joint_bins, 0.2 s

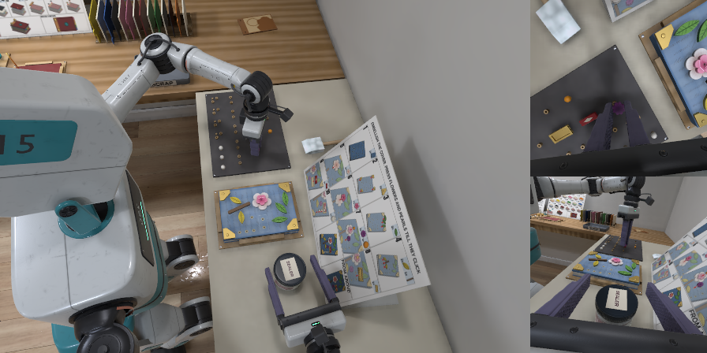R joints 81 76 -88 101 -20 60 -87, 438 -186 96, 7 95 -31, 100 -7 0, 105. L joints 103 41 -93 94 -80 95 20, 486 203 51, 0 0 -100, -55 -84 0, 21. Torso joints 207. Base. Camera 284 -343 898, 20 45 -87, 94 -35 3

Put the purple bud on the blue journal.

128 128 128 128 128 128 128 208 135 114 128 135 136 127 149 31 128 128 128 128
